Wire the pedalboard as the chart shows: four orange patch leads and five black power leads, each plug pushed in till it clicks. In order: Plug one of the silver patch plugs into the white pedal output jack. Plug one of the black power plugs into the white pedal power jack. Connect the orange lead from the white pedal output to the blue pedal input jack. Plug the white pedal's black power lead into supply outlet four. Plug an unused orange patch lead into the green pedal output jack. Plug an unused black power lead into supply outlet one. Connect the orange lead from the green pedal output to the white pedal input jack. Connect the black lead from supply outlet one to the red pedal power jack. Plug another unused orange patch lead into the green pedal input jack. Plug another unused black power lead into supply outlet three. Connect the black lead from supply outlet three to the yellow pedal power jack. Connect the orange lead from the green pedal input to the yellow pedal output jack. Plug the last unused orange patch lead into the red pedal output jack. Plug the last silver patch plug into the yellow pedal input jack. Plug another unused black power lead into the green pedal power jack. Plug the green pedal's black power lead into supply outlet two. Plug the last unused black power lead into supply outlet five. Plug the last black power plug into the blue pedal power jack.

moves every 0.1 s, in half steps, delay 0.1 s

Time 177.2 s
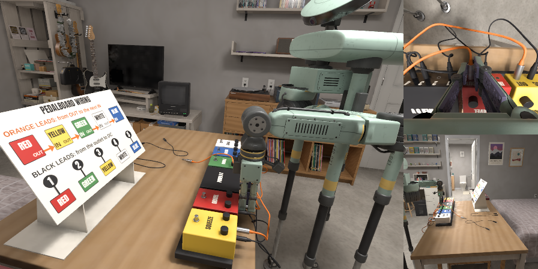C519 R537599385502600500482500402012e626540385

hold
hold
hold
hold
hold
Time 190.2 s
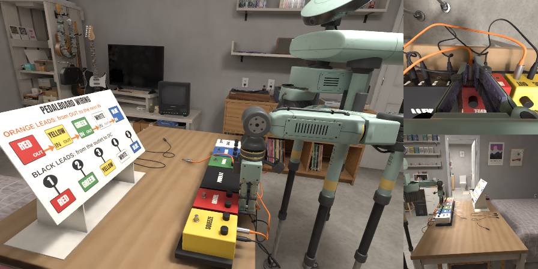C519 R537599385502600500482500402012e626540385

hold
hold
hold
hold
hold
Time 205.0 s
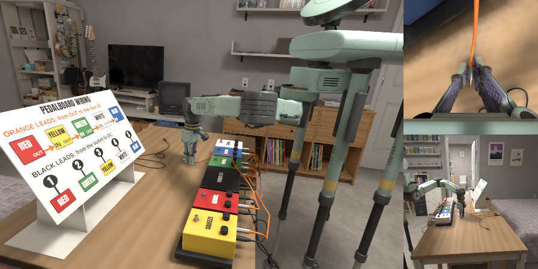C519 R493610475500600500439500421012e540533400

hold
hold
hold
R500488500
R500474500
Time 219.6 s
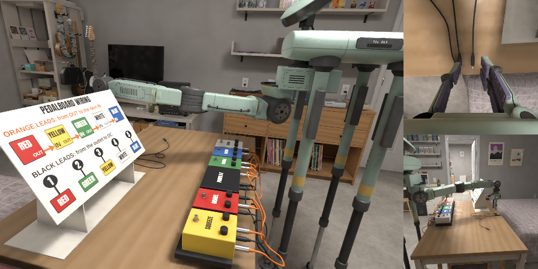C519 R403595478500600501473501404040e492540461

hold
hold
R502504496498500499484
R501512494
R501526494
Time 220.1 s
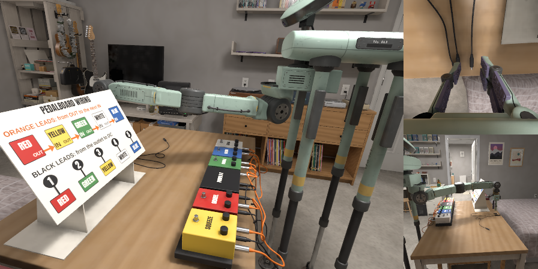C519 R403598478500600500473500404038e492541460

R502536496500498500500
R501544498
R500542500
R500536500
R500526500
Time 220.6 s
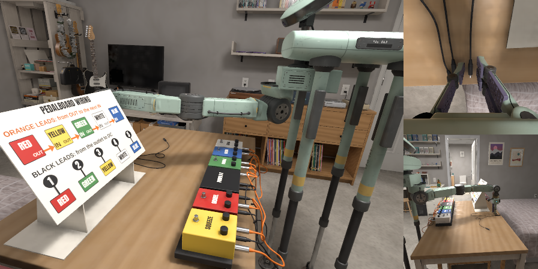C519 R403608477500600500474500403024e492546459

R500512500
hold
hold
R500500500500500500476
hold
hold
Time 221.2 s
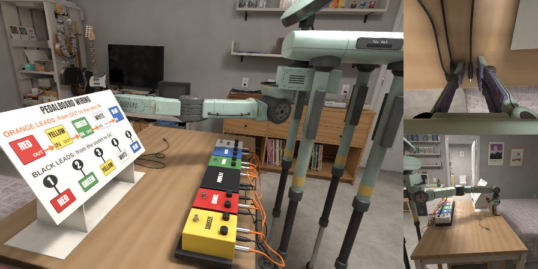C519 R403610477500600500474500403023e492548459

hold
hold
hold
hold
hold
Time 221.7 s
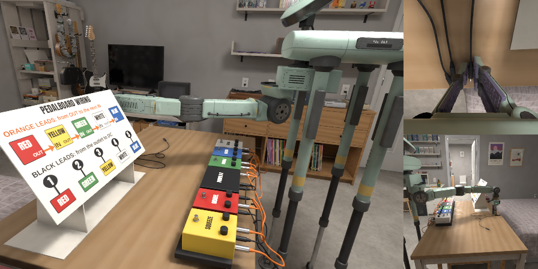C519 R403610477500600500474500403010e492548459

hold
hold
R500490500
R500476500e502478501
R500454500e500468504
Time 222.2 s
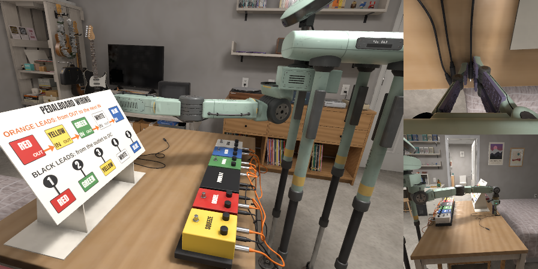C519 R403609477500600500474500403010e492548459

R501436498
R505428498
R515426496
R535436492
R558452485
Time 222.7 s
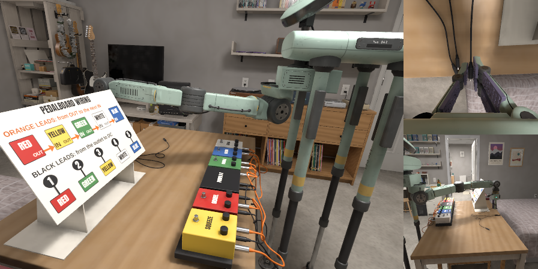C519 R405593477500600500474499403010e493539458

R580472480e552474399
R600482476501498498500e565474391
R607488475e568478402
R609490476502498496500e573482411
R609490476e572486421
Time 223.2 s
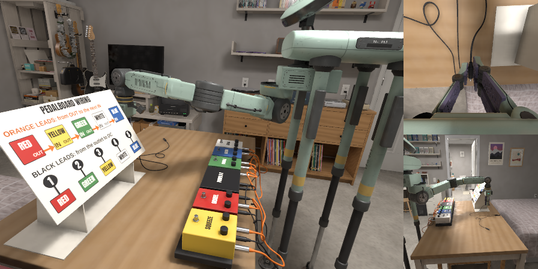C519 R426585472498600499475498403010e508531432

R608490473502498496500e575486429
R608490473e579488435
R608490471e584490438
R608488469e585490445
R606490468502498496500e590492450
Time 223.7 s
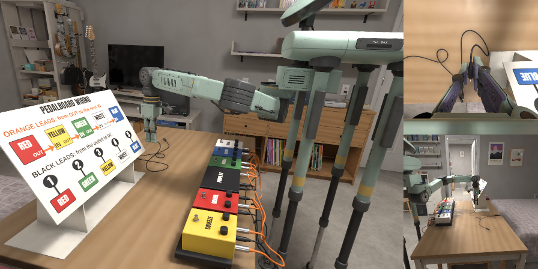C519 R455582465499600499476499403010e529527413

R606490468e592494455
R603490469e594496460
R598490471501498498500e593500466
R584492476e582502477
R562494481e560504484
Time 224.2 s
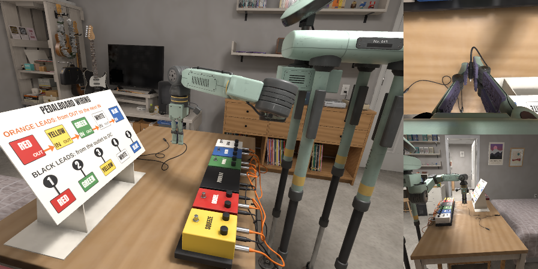C519 R483579456499600499477499403010e554526401

R539496487e537502491
R519498493
hold
hold
hold
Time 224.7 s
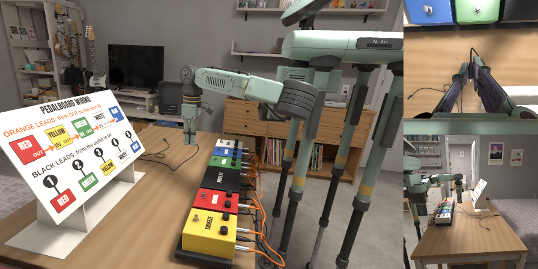C519 R492578453500600500477500403010e564526399

hold
R497500501 B499499501
hold
R496500498 B499498502
R495500497500502500500 B499497502
R492500498 B498495503
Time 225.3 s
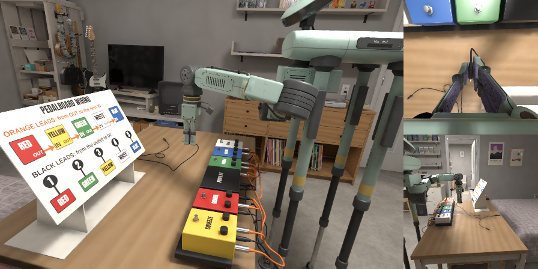C519 R492578453500600500478500403010e564526399

R492500498 B497495503
R492500498 B497494504
R490500498500502500500 B497494504
R487500499 B497493505
R487500499500502500500 B496492505
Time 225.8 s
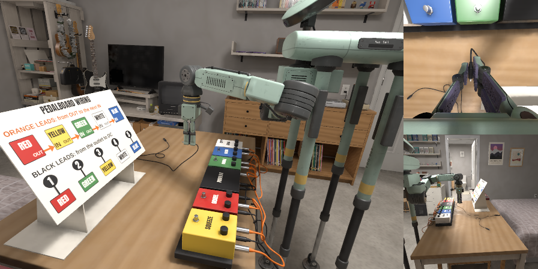C519 R492578453500600500478500403010e565526401

R486500496 B495491506
R486500498499504502500 B495491506
R484500497 B495491506
R482500496500502500500 B495490507
R482500496500502500500 B495489508
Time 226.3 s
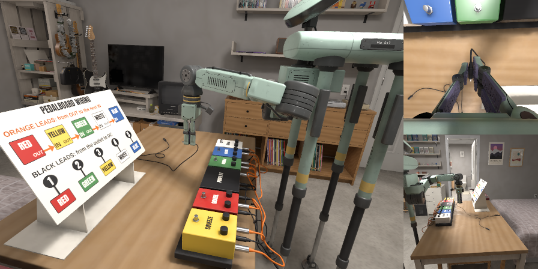C519 R492578454500600500477500403010e567527404

R482498496500504500500 B494488508
R480500495500504500500 B494487508
R480500495e487496505 B494487508
R478500494499504502500e487494505 B494487509
R478500496 B493486509
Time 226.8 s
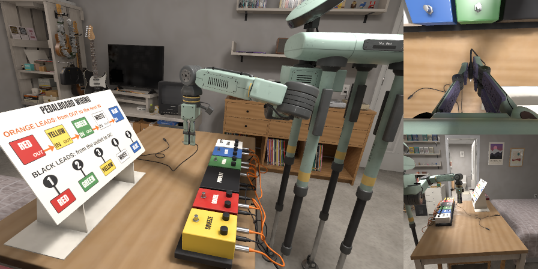C519 R492578454500600500478500403010e569527408

R478500496500504500500 B493486510
R478500496500504500500 B492486510
R476500495500504500500 B493485510
R476500495500504500500 B493485510
R476498495500504500500 B492484510
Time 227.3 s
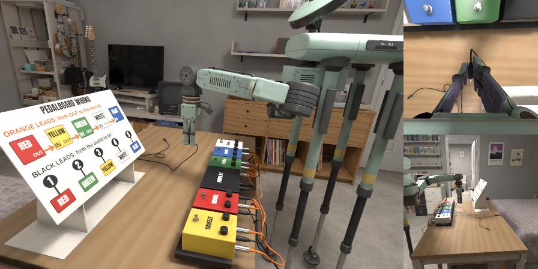C519 R492578454500600500477500403010e572528413

R476500495499504502500 B492485510
R477500493499504502500 B492485511
R474500494500504500500 B492484511
R474500494500504500500 B492484511
R474500494500504500500e479496508 B492484511
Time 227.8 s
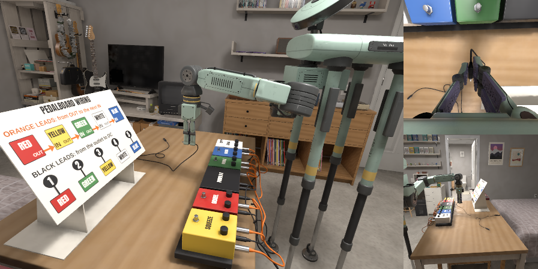C519 R492578454500600500478500403010e575528419

R474500494500504500500 B493484510
R474500494499504502500 B493484510
R473500496499504502500 B492484511
R476500495500504500500 B492485511
R477500493500504500500 B492485510
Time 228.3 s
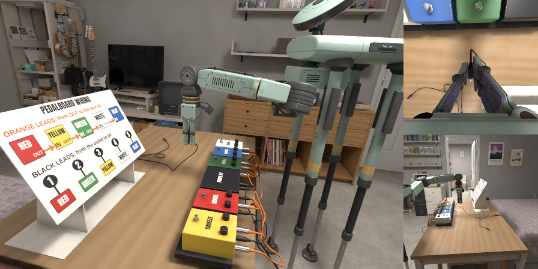C519 R492578454500600500478500403010e577529426

R476500495500504500500 B493485510
R476500495499504502500 B493485510
R477500493499504502500 B493485510
R477502493500504500500e481496507 B493485510
R479500497500504500500 B493486509
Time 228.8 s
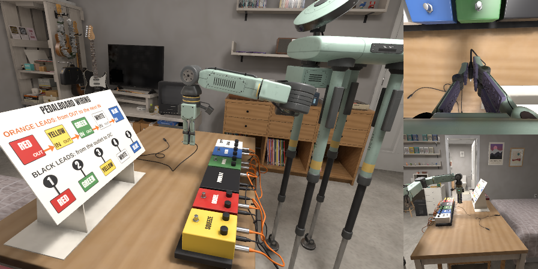C519 R492578454500600500478500403010e579530432

R479498497 B493487508
R478500494500502500500 B493487509
R480500495500504500500 B494488509
R482500496 B494488508
R482500496499502502500 B494488507
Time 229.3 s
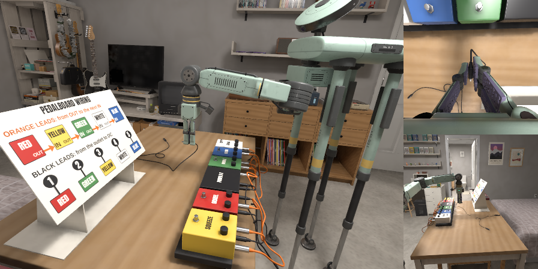C519 R492578454500600500478500402010e580529438

R482500496499504502500 B495489507
R484500497 B495490507
R485502495500502500500 B495491507
R486500498500502500500 B495491506
R486500498500502500500 B496492506
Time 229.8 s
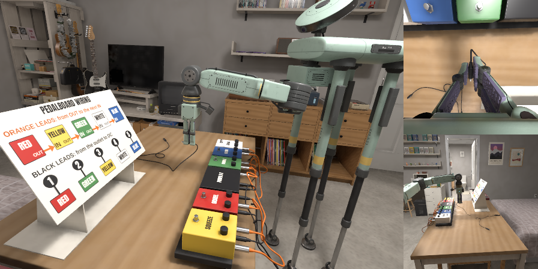C519 R492578454500600500478500402010e581530443

R488500497498502499500 B497492505
R490500498 B497493504
R490498498500502500500 B497494504
R490498498 B497495504
R492500498 B497495503
